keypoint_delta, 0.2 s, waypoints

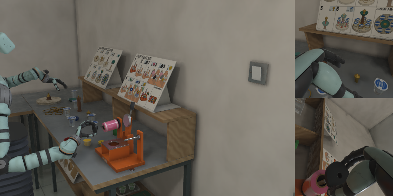R -292 582 1461, 85 0 53, -42 -60 68, 51, tips 13 7 105, 18 70 105, 4 70 105. L -594 478 1960, 68 70 -21, -31 0 -95, 76, tips 13 5 104, 18 -83 106, 3 -84 105. Base. Camera 731, 0 27 96, 100 0 0

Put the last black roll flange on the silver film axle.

R503499502494493511507510491t501520498i499487499m501492499 L500500500498500495501500504m500500500 B500500500
